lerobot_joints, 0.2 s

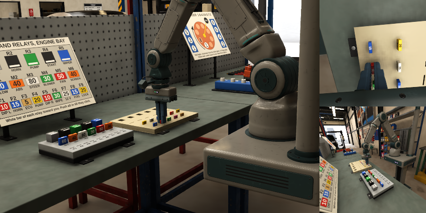R joints 7 30 1 117 -1 33 -94, 501 -50 886, -1 0 -100, 100 -2 -1, 5. Torso joints 524. Base. Camera -342 1062 1247, 59 -78 -22, -80 -60 -4
{"j1.pos": 7.3, "j2.pos": 30.3, "j3.pos": 1.1, "j4.pos": 117.0, "j5.pos": -1.3, "j6.pos": 33.1, "j7.pos": -94.4, "grip.pos": 5, "t1.pos": 524.4, "forward.pos": 0.0, "left.pos": 0.0, "turn_left.pos": 0.0}

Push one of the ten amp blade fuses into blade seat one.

{"j1.pos": 7.3, "j2.pos": 27.4, "j3.pos": 1.3, "j4.pos": 116.6, "j5.pos": -1.3, "j6.pos": 36.3, "j7.pos": -94.3, "grip.pos": 2, "t1.pos": 524.5, "forward.pos": 0.0, "left.pos": 0.0, "turn_left.pos": 0.0}
